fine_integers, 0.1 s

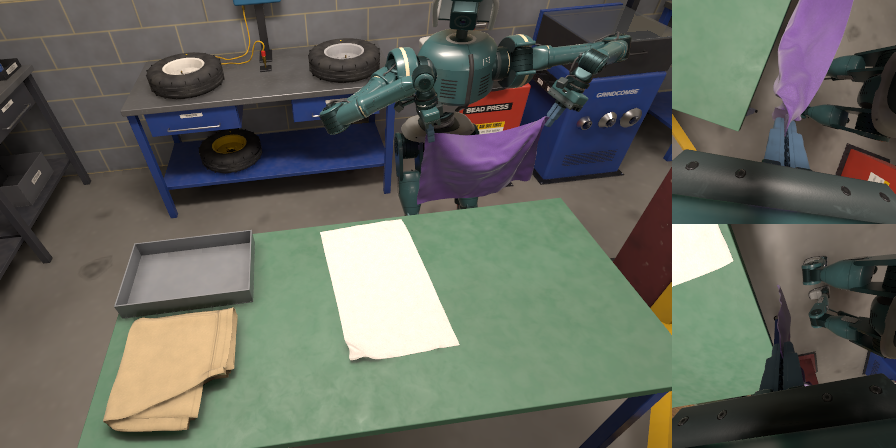R 311 -181 1080, 2 21 -98, -100 4 -1, 2. L 321 218 1088, -1 -38 -92, -99 -12 6, 3. Base. Camera 1434 -639 1823, -72 8 -69, 16 99 -5
31110,-18064,108024,-20670,21420,2113,207,32087,21779,108773,21244,-18550,3572,266,0,0,0

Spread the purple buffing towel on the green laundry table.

31338,-18395,107526,-20704,21447,1997,472,32337,21893,108305,21637,-19055,2909,138,-18,-10,4
